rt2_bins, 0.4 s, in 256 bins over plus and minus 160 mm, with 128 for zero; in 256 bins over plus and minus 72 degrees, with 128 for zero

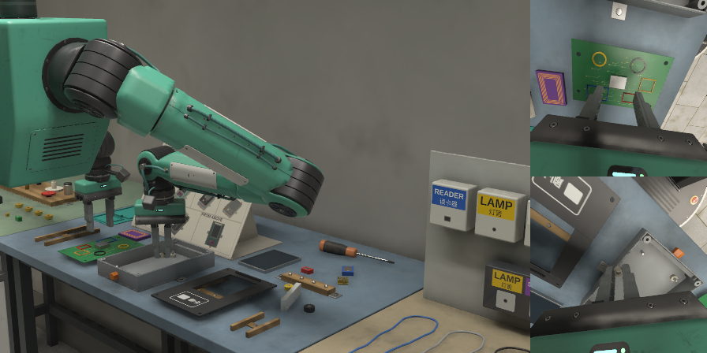R 325 -69 78, 1 0 -100, -75 66 -1, 13. L 348 217 77, 0 1 -100, -100 0 0, 48. Base. Camera -654 -1344 638, 70 68 -23, 70 -72 0

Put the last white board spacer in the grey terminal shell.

0 106 147 102 128 128 123 255 128 128 128 128 128 128 144 128 128 128
